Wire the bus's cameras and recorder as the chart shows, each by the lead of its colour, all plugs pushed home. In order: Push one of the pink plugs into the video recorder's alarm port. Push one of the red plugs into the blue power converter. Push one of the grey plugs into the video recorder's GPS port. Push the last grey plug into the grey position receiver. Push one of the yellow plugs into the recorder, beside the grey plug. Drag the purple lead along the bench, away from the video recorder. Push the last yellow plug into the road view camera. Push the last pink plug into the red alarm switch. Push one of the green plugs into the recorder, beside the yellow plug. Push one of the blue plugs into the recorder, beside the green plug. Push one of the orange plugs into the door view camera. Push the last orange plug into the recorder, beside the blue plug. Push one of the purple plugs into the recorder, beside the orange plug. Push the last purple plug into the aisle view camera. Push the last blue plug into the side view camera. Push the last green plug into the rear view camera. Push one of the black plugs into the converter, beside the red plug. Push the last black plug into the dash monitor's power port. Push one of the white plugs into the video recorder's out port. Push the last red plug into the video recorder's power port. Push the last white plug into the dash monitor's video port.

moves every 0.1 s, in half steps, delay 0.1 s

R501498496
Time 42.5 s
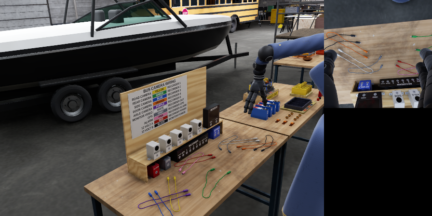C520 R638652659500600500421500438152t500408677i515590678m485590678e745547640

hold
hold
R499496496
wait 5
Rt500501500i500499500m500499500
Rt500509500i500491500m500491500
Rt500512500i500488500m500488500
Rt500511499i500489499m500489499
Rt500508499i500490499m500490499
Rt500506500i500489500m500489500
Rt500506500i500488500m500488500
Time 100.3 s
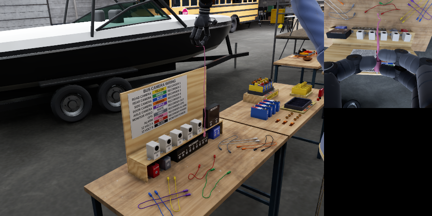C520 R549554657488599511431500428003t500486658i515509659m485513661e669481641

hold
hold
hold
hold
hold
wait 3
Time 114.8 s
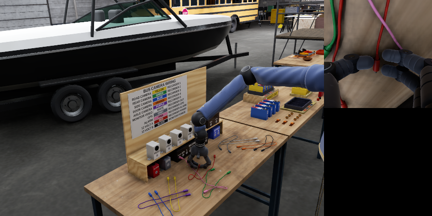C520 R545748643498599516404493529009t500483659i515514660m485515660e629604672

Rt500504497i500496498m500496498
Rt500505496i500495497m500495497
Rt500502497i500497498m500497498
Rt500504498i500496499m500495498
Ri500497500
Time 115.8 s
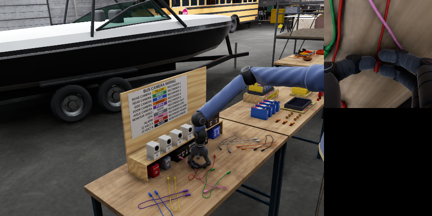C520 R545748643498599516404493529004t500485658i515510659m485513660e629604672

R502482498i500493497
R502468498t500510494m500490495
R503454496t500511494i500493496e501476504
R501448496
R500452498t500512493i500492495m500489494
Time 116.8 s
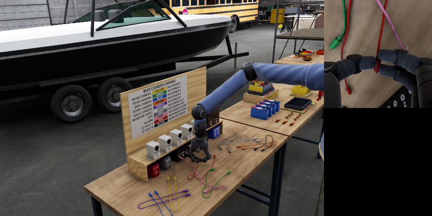C520 R545737643498599516404493529003t500485659i515509659m485513661e631598674

R504472501502498500500
R509448505502496500500
R516414513500488500500
R525390522498482498500e550446530
R532376529498476498500
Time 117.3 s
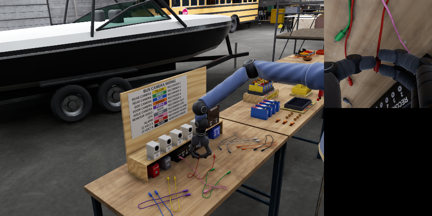C520 R548724645497599516403493523003t500485659i515509660m485512661e638590678

R536376532500472500500
R537376534497470508500e603446542
R537380536491468517500e633456546
R539382536489468523500e655474545
R541382536490468527500e664488539
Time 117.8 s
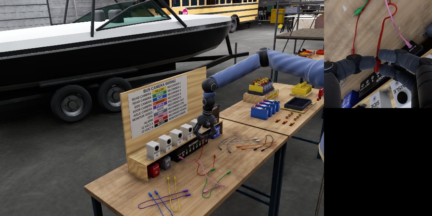C520 R556693654485598510401485497003t500485659i515509660m485512661e668577689

R539382534494466527500
R537380534498466530500
R537380534500466530500
R539376536501468533500
R539378534503468533500
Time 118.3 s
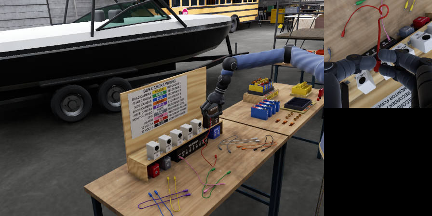C520 R565662664459591498413460469003t500485659i515509660m485512661e708579693

R539378534505470535500
R538378532507474535500e624536480
R536378532509476536500e611540476
R534378529511478536500e601542473
R532376529511482536500e591540473
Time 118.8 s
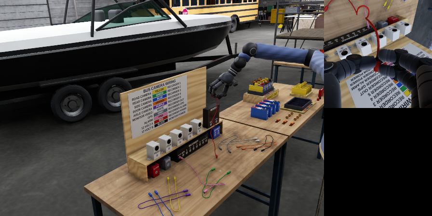C520 R574631673434575491439440448003t500485659i515509660m485512661e739587689

R532374529509486536500e583542472
R533376533509490536500
R535382538509494534500
R535392540508496529500
R532416543505500521500
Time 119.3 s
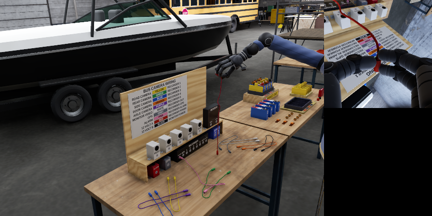C520 R582599682416553489465431437003t500485659i515509659m485512661e756596682

R530442545506502511500e522518489
R531470551507504505500e518518490
R534488558508506503500e524518487
R541498567510506501500e533518483
R548500572512506502500e529520484
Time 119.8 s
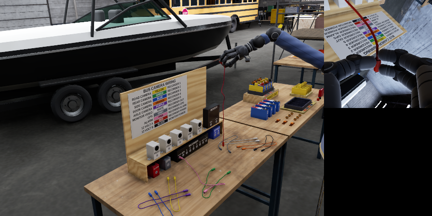C520 R590589697412546494469432433003t500485659i515509659m485512661e761600680

R553496581512508502500
R556498587512508502500
R558500598514508500500e527514484
R563500604516508500500
R565498607514508500500
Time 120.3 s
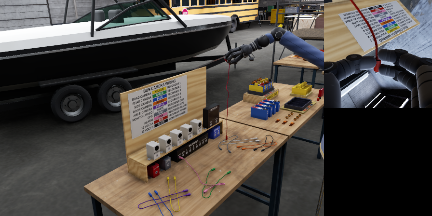C520 R604590721411545504466440428003t500485659i515509659m485512661e768603676

R566500611514510500500e520504489
R567498609514508500500e511504494
R565496607512508500500e507498497
R562498602512508500500e504494499
R558500598512508498500e502492498
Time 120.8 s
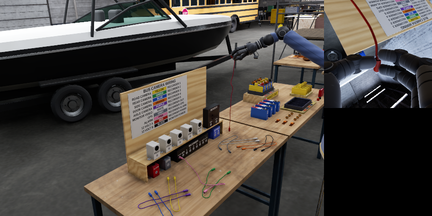C520 R621590751411544515461448424003t500485659i515509659m485512661e771603674

R554498587510508498500e498490502
R549496580508506499500e491488507
R542496571506506499500
R537496564506504499500
R534498556506504499500
